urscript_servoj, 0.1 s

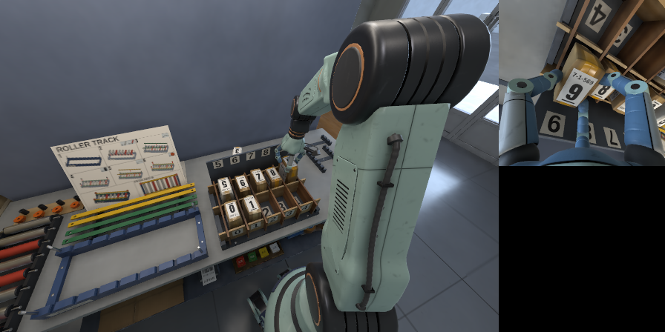R joints 31 15 109 9 51 -116, 377 -215 1013, 1 5 -100, 18 98 5, 56, tips 0 -41 147, 27 19 146, -28 19 146. Torso joints 278. Base. Head -30 47. Camera 41 170 1528, 58 -34 -74, -51 -86 0
servoj([0.5439, 0.2595, 1.8976, 0.1512, 0.8957, -2.0266])
rq_move(155)
set_thumb([0.000, -0.041, 0.147])
set_index([0.027, 0.019, 0.146])
set_middle([-0.028, 0.019, 0.146])
set_torso([0.278])
set_base([0.000, 0.000, 0.0000])
set_head([-0.5312, 0.8278])

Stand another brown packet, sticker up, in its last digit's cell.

servoj([0.5348, 0.3066, 1.9330, 0.1517, 0.8124, -2.0273])
rq_move(181)
set_thumb([0.000, -0.029, 0.144])
set_index([0.022, 0.013, 0.144])
set_middle([-0.022, 0.012, 0.144])
set_head([-0.5311, 0.8262])
